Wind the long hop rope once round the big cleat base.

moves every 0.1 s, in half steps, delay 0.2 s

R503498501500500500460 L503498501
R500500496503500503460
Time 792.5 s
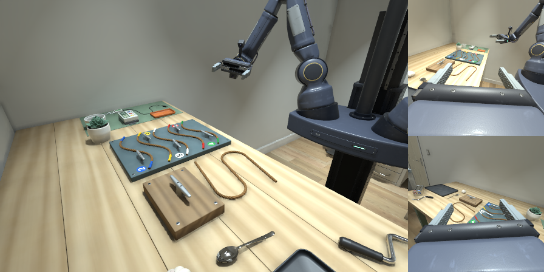C526 R522537456460507409410481538110e583465499 L595539341425507566566498575110e673478344

R498502490507498508460
R494504474516496520500
R491508461527496530460
R487512443537492541460
R482516432545488551466
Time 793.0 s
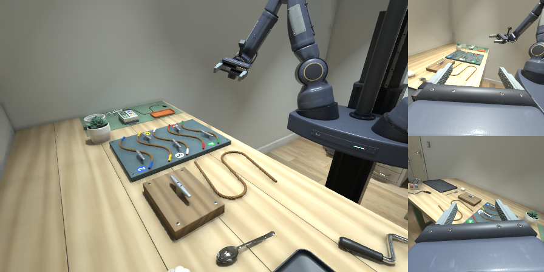C526 R520538452460511409411469535083e584465499 L595539341425507566566498575110e673478344

R479520424551484555500
R479522422552482557500
R480524420552478557500
R480526420554474556500
R479528424551470555500
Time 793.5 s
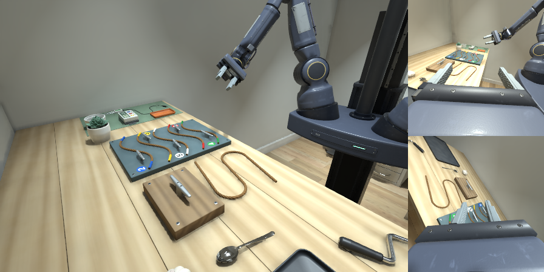C526 R515543433463530412435424502042e585464497 L595539341425507566566498575110e673478344

R480530426551468553500
R479534424551464553500
R479534424549462550500
R480536426547458549500
R481538428546456547500
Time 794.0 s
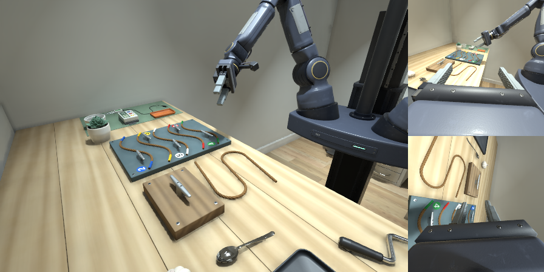C526 R510551413467552421483414451042e576467494 L595539341425507566566498575110e673478344

R482542430546452547500
R482546432547450544500
R481552434546448542500
R483554440543446539500
R484562442542442537500
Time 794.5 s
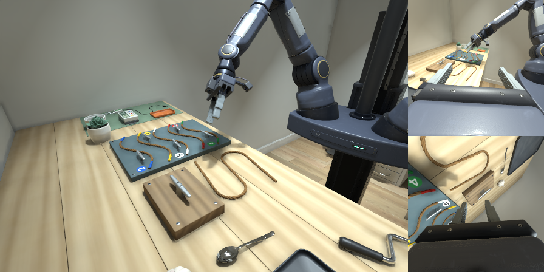C526 R504562395473570433539445426042e564471479 L595539341425507566566498575110e673478344

R484564448541440534500
R486568454540438532500
R489572459537436531500
R490568469533442524500
R493560477529448519500
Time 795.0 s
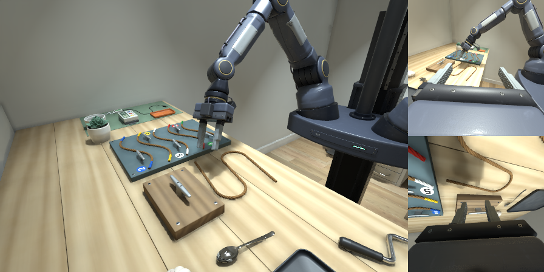C526 R500579380481584450585489449042e556480455 L595539341425507566566498575110e673478344

R495546487520462514500
R498528494512476508500
R500516500506486504500
hold
hold
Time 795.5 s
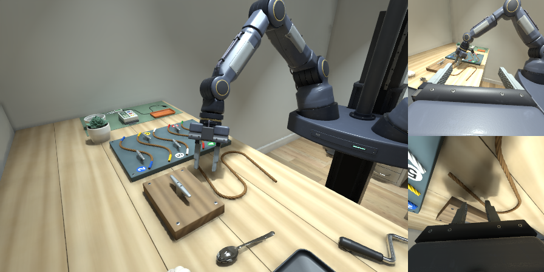C526 R499591376486591461598508483042e551490443 L595539341425507566566498575110e673478344

hold
hold
hold
R503496501
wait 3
R501500502
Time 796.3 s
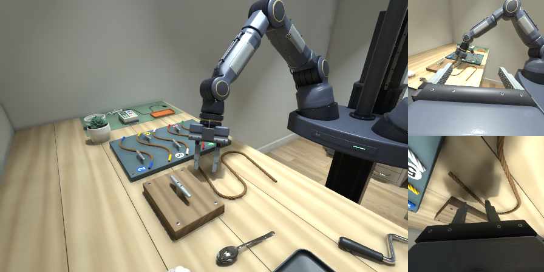C526 R499592375486591461598508484042e551491443 L595539341425507566566498575110e673478344

R501504504
R500508504
R500510504500502500500
R500510504
R501508504501502502500
R501508504
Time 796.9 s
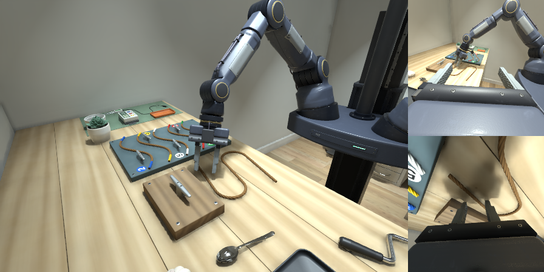C526 R498593376486591461598508483042e550491443 L595539341425507566566498575110e673478344

R501506504
R501506504
R501506502
R501508502
R501508502
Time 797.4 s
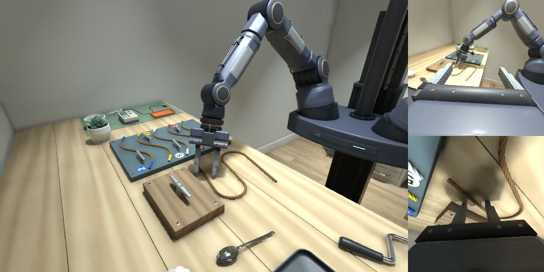C526 R499596377484591461598509482042e550492442 L595539341425507566566498575110e673478344

R501498502
hold
hold
hold
hold
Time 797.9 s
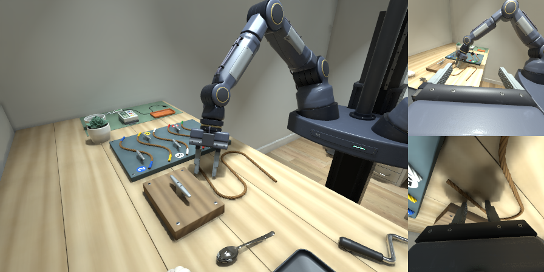C526 R498596377485591461598509482042e550493442 L595539341425507566566498575110e673478344

hold
R501498502500500500460
R501498502500500500460
R501498502500500500460
hold
R503500501500500500468
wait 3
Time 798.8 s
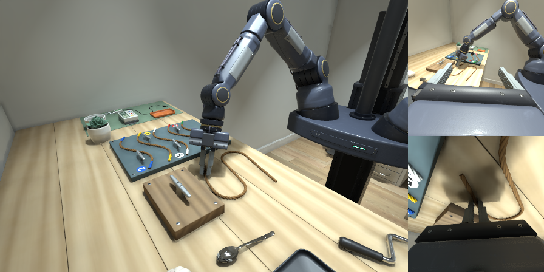C526 R498596377485591461598509482007e550492442 L595539341425507566566498575110e673478344

R501498502
R501490502
R502478499
R503458497
R504444494
R506450493
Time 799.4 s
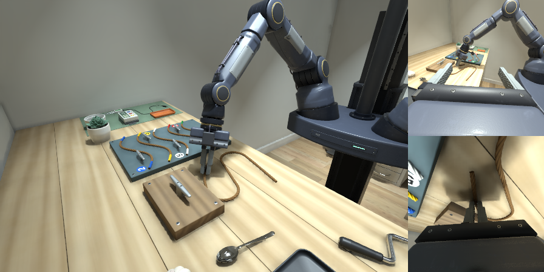C526 R499595377485591462598509482006e551492443 L595539341425507566566498575110e673478344

R508466493
R507484495
R502492499
hold
hold
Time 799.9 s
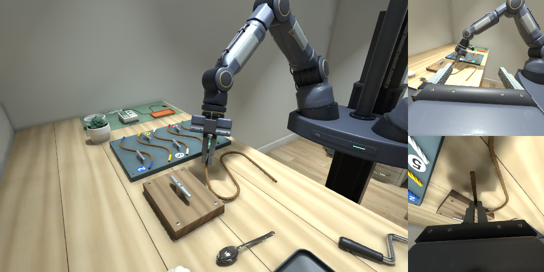C526 R500585375485591462598509482006e554487443 L595539341425507566566498575110e673478344

R501498497501492504500
R502498493504482511500
R502498489509466522500
R502498484514452531500
R502498482520440535500
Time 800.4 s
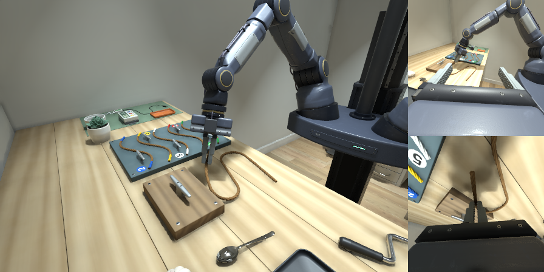C526 R500585374484591462599512488006e555487443 L595539341425507566566498575110e673478344

R500498478523434538500
R501498476523432536500
R503496473524428536500
R503496473526428533500
R504498471526426533500
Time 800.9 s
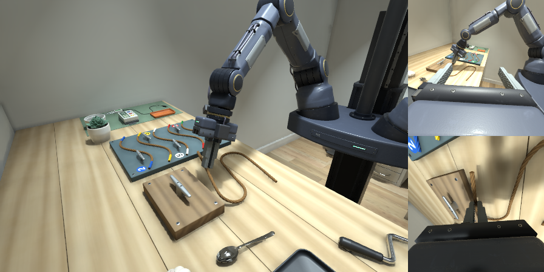C526 R500585368475591466583538542006e556488439 L595539341425507566566498575110e673478344

R503498469523426532500
R502498467522428528500
R503498458521426526500
R505498451521426526500
R507502441519424527500e489538472
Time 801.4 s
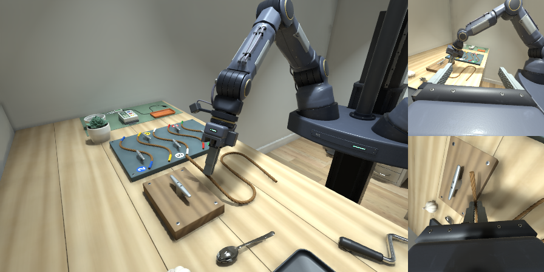C526 R501584361471590469533541585006e555491436 L595539341425507566566498575110e673478344

R506504433517426528500
R498508423515430528500
R486510420511438528500
R462512424504456526500
R438510440496474523500
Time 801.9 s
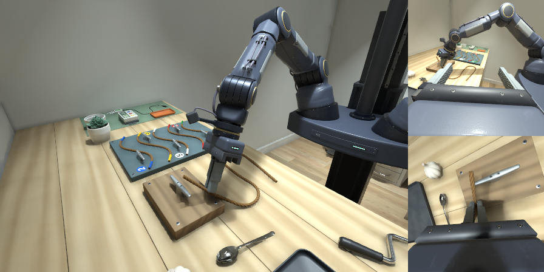C526 R501585344471589465459521588006e552502429 L595539341425507566566498575110e673478344

R419506467491490521500
R410502494486502518500
R411498524483520506500
R420498548482538492500
R429498566483546485500
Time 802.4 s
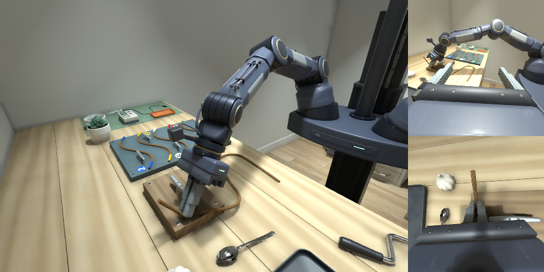C526 R488588331464583457437512577006e549520421 L595539341425507566566498575110e673478344

R440496577485548482500
R449498586485552478500
R462498590485554473500
R475498595487556471500
R487498595486558469500
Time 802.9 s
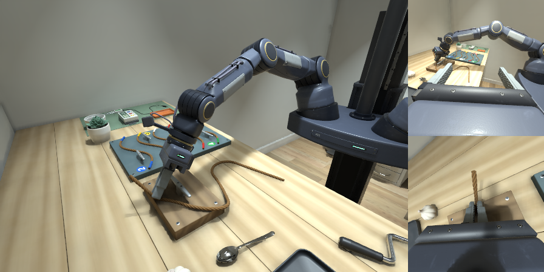C526 R468587347456581460473531591006e543520428 L595539341425507566566498575110e673478344

R504500593483564468500
R522502584481568469500
R537500563478570470500
R549498543475572469500
R554500524473574470500
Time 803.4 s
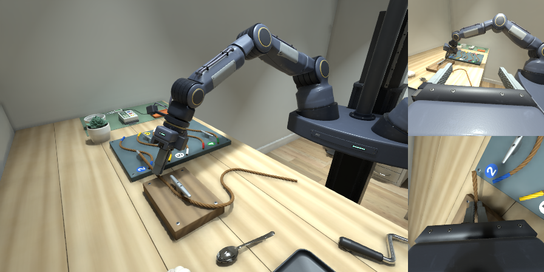C526 R466588370461587471532543584006e542508439 L595539341425507566566498575110e673478344

R556498513472574472500
R556498502470574473500
R554494496470572473500
R553490488470574473500
R552484480470574473500
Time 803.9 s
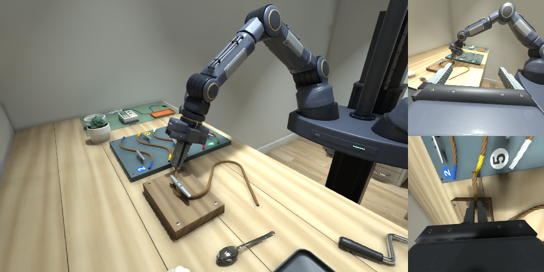C526 R479588376465590473584543534006e549496440 L595539341425507566566498575110e673478344

R549482472470574473500
R545480468472574472500
R543484462472574472500
R543488456470574473500e540498454
R538494453473572474500
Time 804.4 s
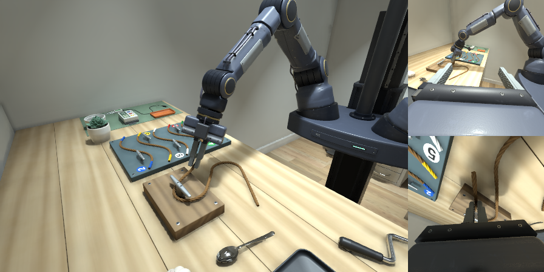C526 R491585371468590471593524472006e558490434 L595539341425507566566498575110e673478344

R536498448472574472500
R532500445471574470500
R527500442470572473500
R521498436470572473500
R513500433470572473500
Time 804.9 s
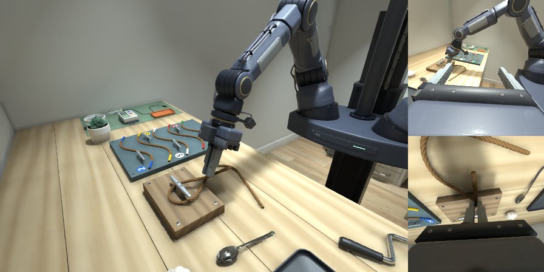C526 R501583359471591469557490418006e568491423 L595539341425507566566498575110e673478344

R502504428470572471500
R493508426468572472500
R480512431467572474500
R469512435465572475500
R459510445463572476500
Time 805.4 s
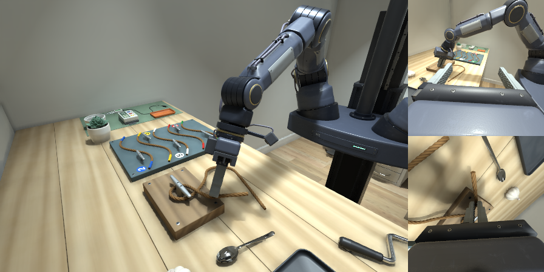C526 R503584339472589464485458410006e572502411 L595539341425507566566498575110e673478344

R453504460459570477500
R447500473456570476500
R442496484456568476500
R443498492456566476500
R443496496455564477500
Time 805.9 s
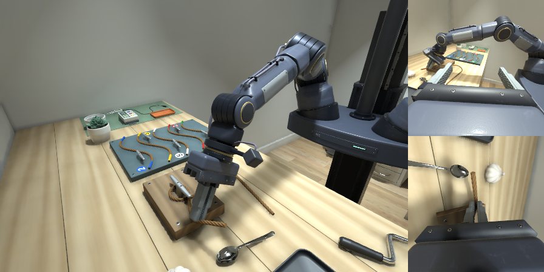C526 R493587326465582455429445455006e568518406 L595539341425507566566498575110e673478344

R445496502456560476500
R454496503462550480500
R467496504473536485500
R480496503483522489500
R491498504492510495500
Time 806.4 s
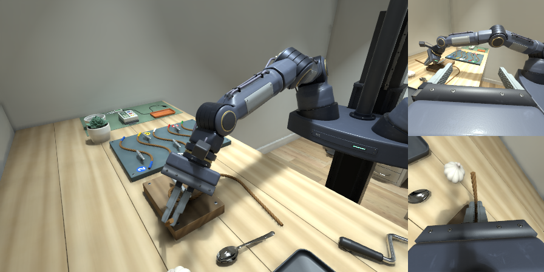C526 R480586325456573448411456513006e562527407 L595539341425507566566498575110e673478344

hold
hold
hold
hold
hold
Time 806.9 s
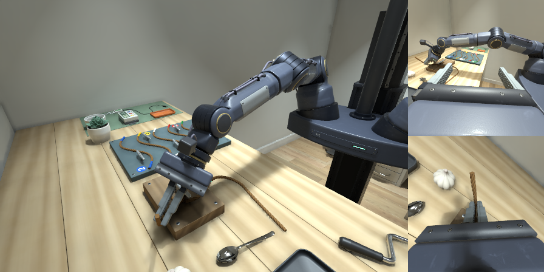C526 R476586325453571447412464530006e561529408 L595539341425507566566498575110e673478344

R500498506
hold
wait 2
R507500502503498501500
R516500502508492503500
R529500502513486506500
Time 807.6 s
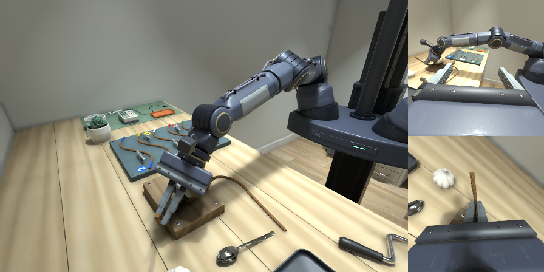C526 R476586325453571447412464530006e561529408 L595539341425507566566498575110e673478344

R539500502519478505500
R549502505523472504500
R552500508527470503500
R551498510525472503500
R546498512520474503500
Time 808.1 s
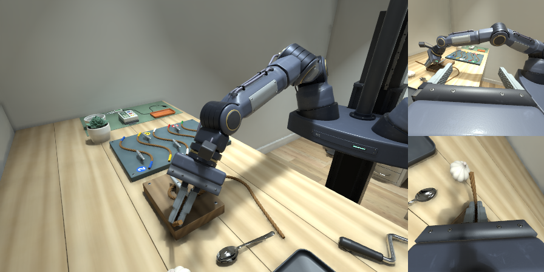C526 R484587325458575450410458512006e564524406 L595539341425507566566498575110e673478344

R533498513516480502500
R521500509509488501518
R508500505504496500500
hold
hold
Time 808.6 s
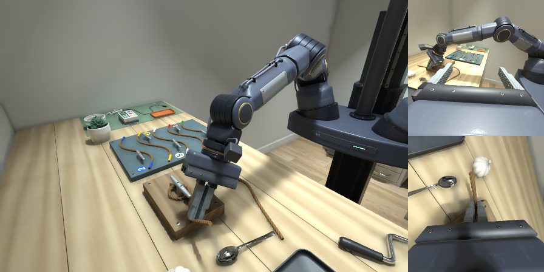C526 R494587327465583455411456486006e569518406 L595539341425507566566498575110e673478344

hold
hold
R501496504
R501490504
R504478505500500500540
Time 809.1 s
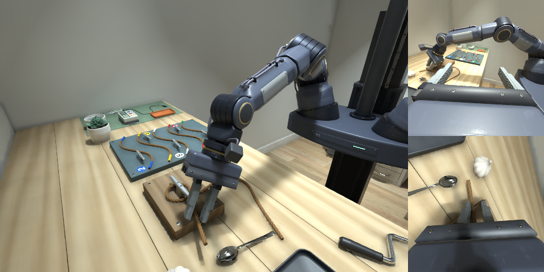C526 R494587327465583456412456486024e569518406 L595539341425507566566498575110e673478344

R508460510500500500540
R510442515500500500540
R517424528500500500540
R525414537500500500533e535424519
R534410545e544416526
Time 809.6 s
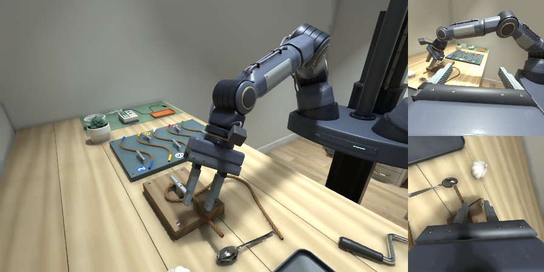C526 R495578329465583456411456486044e571512407 L595539341425507566566498575110e673478344

R536418548e544422530
R535432547
R529448542
R522466530
R514478520
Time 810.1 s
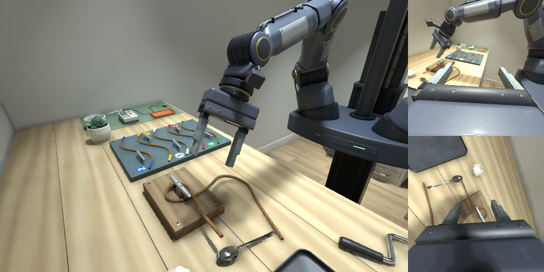C526 R504558339465583456412455486070e581491414 L595539341425507566566498575110e673478344

R506492510
R502496506
hold
hold
hold
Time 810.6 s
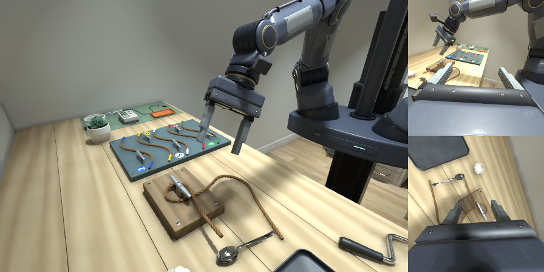C526 R506555343465583456412456486070e585486417 L595539341425507566566498575110e673478344

hold
hold
hold
hold
hold
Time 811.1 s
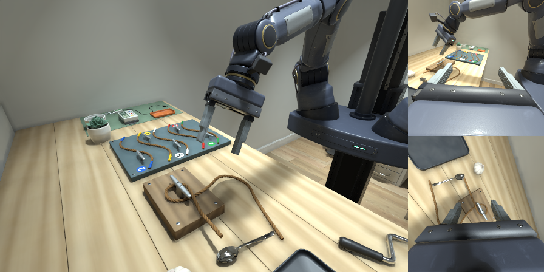C526 R506555343465583456411456486070e585486417 L595539341425507566566498575110e673478344

done
